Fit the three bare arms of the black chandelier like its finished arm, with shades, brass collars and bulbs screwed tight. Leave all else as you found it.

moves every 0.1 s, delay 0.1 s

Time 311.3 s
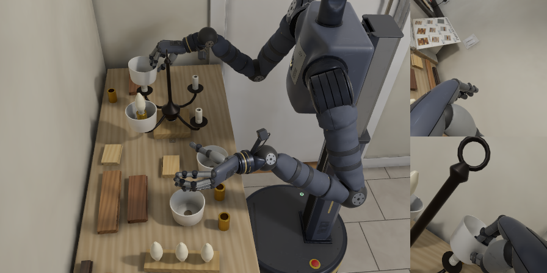C544 R454712563447584494416446491001t515537624i524552625m506554625r490543556l478541551e554737597 L488691426404487527527501596096t515512623i521394624m504394625r487393622l472396602e610738438

R500505500
R501504499
R501504500
R500505500
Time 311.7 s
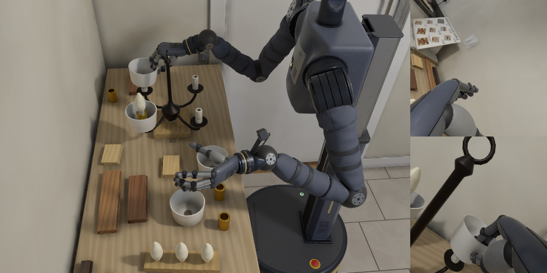C544 R454715563446584494416446491001t515537624i524552625m506554625r490543556l478541551e555738597 L488691426404487527527501596096t515512623i521394624m504394625r487393622l472396602e610738438

R500505500
R501505500
R501504500
R501504500
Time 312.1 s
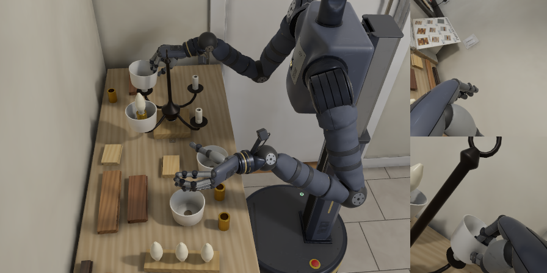C544 R454717563446584494416446491001t515537624i524552625m506554625r490543556l478541551e557739597 L488691426404487527527501596096t515512623i521394624m504394625r487393622l472396602e610738438

R500505500
R500505500
R501505500
R501504500
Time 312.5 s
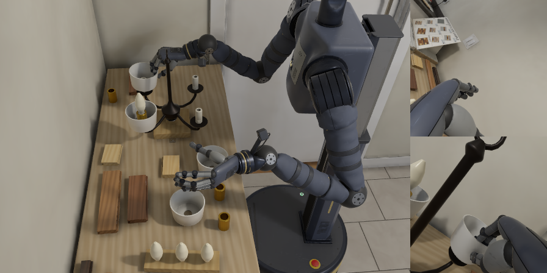C544 R454720563447584494416446491001t515537624i524552625m506554625r490543556l478541551e559739597 L488691426404487527527501596096t515512623i521394624m504394625r487393622l472396602e610738438

R501504500
R501504500
R500505500
R500505500
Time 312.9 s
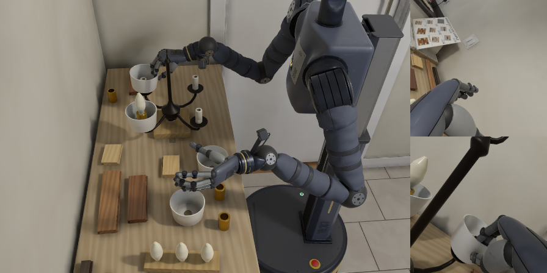C544 R454722563446584494416446491001t515537624i524552625m506554625r490543556l478541551e560740597 L488691426404487527527501596096t515512623i521394624m504394625r487393622l472396602e610738438

R501505500
R501504500
R500504500
R500505500
